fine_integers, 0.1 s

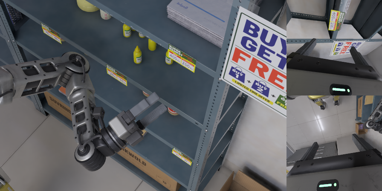R 277 34 1388, 0 0 -100, 0 100 0, 110. L 402 475 1190, 32 90 29, 0 -31 95, 110. Camera 702 21 2221, -29 38 -88, 80 60 0
27743,3363,138769,7,31412,22,11000,40239,47548,119033,3911,17193,23662,10953

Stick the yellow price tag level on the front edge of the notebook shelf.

done
